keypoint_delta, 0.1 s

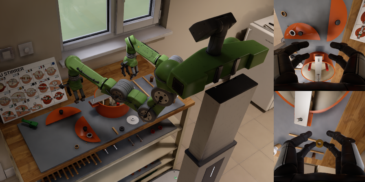R 34 1208 1554, 0 100 -5, -78 3 62, 38, tips 18 -27 147, 18 27 146, -18 18 147, -18 -18 147. L -277 1166 1256, 0 100 0, -57 0 82, 51, tips 18 34 133, 18 -34 133, -18 -35 134, -18 34 133. Base. Camera 1367, 4 65 76, 100 -7 0

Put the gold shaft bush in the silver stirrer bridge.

R465468457493500497496500486i500500500m500484494r500515495 L500500500498499504504499497t500500501i500499500m500499500 B500500500
